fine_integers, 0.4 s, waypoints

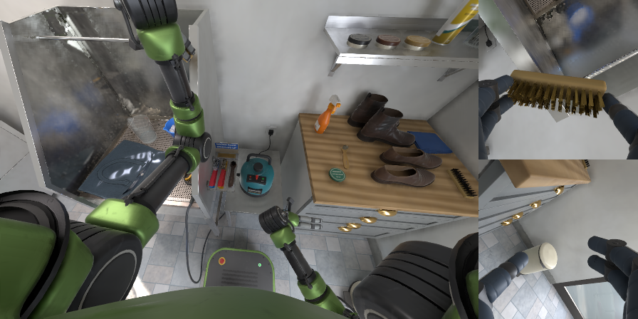R 303 -282 901, 8 -94 -33, -38 -34 86, 66, tips 0 -42 145, 12 41 146, -12 40 146. L 636 244 1420, 72 2 -69, 39 81 44, 95, tips 0 55 145, 12 -57 147, -12 -56 147. Base. Head 5 55. Camera 105 6 1603, 57 5 -82, 9 -100 0
30269,-28215,90073,18998,-3183,3360,6588,0,-4245,14520,1152,4060,14638,-1151,4045,14636,63577,24371,142035,7196,22454,3358,9474,0,5528,14527,1152,-5663,14694,-1151,-5648,14652,0,0,0,861,9594

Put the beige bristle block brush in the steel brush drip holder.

30263,-28226,90076,19001,-3183,3366,6634,0,-4180,14531,1152,4076,14641,-1151,4111,14638,61234,12581,133844,6809,22017,1242,8006,0,3785,14583,1151,-4436,14810,-1151,-3934,14700,-3,-11,-4,851,9595
